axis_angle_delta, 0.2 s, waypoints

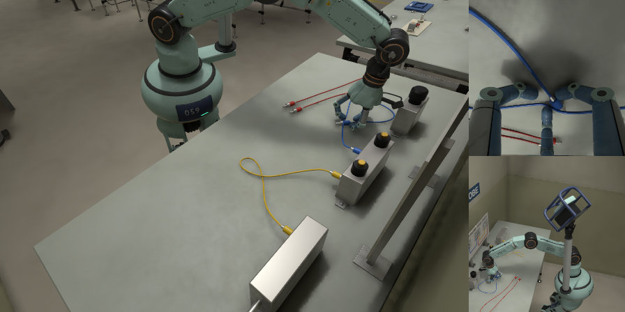R 451 390 862, -13 -13 -98, 7 -99 12, 30, tips 0 -23 132, 20 12 133, -20 12 132. Camera 941 -205 1430, -66 26 -71, 42 90 -6

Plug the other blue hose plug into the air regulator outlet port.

position: 0.0 0.0 -0.2; rotation: 0.37 -0.64 -0.67 0.1; gripper: 3.0; thumb: 0.0 0.0 0.0; index: 0.0 0.0 0.0; middle: 0.0 0.0 0.0
